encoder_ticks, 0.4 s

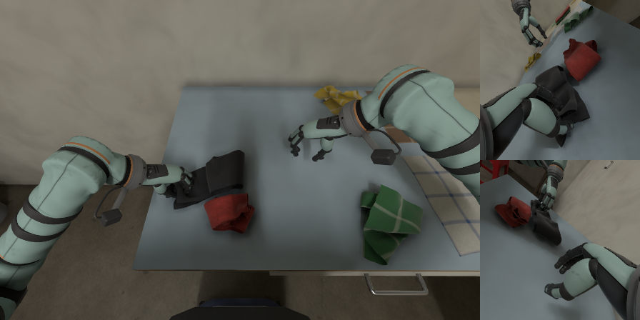R joints 57 59 -24 119 110 -93 22, 494 -151 210, 1 -1 -100, 42 91 0, 30, tips 12 18 105, 18 61 105, 3 61 105. L joints 34 44 -12 131 95 -101 24, 436 143 141, 3 -5 -100, -47 88 -6, 16, tips 13 -24 104, 18 -52 105, 4 -54 105. Torso joints 127. Base. Head 0 38. Camera 226 0 567, 58 0 -82, 0 -100 0
2694,2719,1780,3403,3295,988,2295,30,12,18,105,18,61,105,3,61,105,2429,2543,1916,3544,3132,896,2316,16,13,-24,104,18,-52,105,4,-54,105,127,0,0,2048,2047,2480

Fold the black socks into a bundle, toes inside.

2697,2720,1780,3402,3297,987,2297,30,12,18,105,18,61,105,3,60,105,2435,2533,1908,3538,3124,891,2318,5,13,-30,104,18,-45,105,4,-47,105,127,0,0,2048,2049,2480
